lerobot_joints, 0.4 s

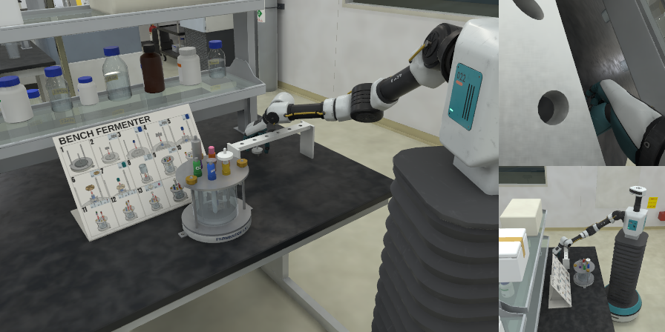R joints 16 49 52 39 -41 -8, 411 -710 27, -8 -21 -97, 94 -34 0, 38, tips 15 11 125, 15 83 125, 6 44 74, -10 40 66, -22 39 59. Torso joints 448. Base. Camera 517 725 710, -5 -88 -46, -100 7 -4
{"j1.pos": 16.3, "j2.pos": 48.5, "j3.pos": 51.6, "j4.pos": 38.6, "j5.pos": -41.4, "j6.pos": -8.4, "grip.pos": 39, "thumb_x.pos": 15.2, "thumb_y.pos": 10.6, "thumb_z.pos": 124.7, "index_x.pos": 15.0, "index_y.pos": 82.6, "index_z.pos": 125.4, "middle_x.pos": 6.0, "middle_y.pos": 43.6, "middle_z.pos": 74.4, "ring_x.pos": -9.6, "ring_y.pos": 40.2, "ring_z.pos": 66.4, "little_x.pos": -21.6, "little_y.pos": 39.2, "little_z.pos": 59.5, "t1.pos": 448.2, "forward.pos": 0.0, "left.pos": 0.0, "turn_left.pos": 0.0}

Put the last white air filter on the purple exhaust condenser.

{"j1.pos": 16.2, "j2.pos": 48.5, "j3.pos": 51.7, "j4.pos": 38.6, "j5.pos": -41.4, "j6.pos": -8.3, "grip.pos": 29, "thumb_x.pos": 15.0, "thumb_y.pos": 16.3, "thumb_z.pos": 124.7, "index_x.pos": 15.1, "index_y.pos": 73.6, "index_z.pos": 125.5, "middle_x.pos": 5.6, "middle_y.pos": 43.5, "middle_z.pos": 73.8, "ring_x.pos": -9.6, "ring_y.pos": 40.3, "ring_z.pos": 66.5, "little_x.pos": -21.0, "little_y.pos": 38.9, "little_z.pos": 59.8, "t1.pos": 448.2, "forward.pos": 0.0, "left.pos": 0.1, "turn_left.pos": 0.0}
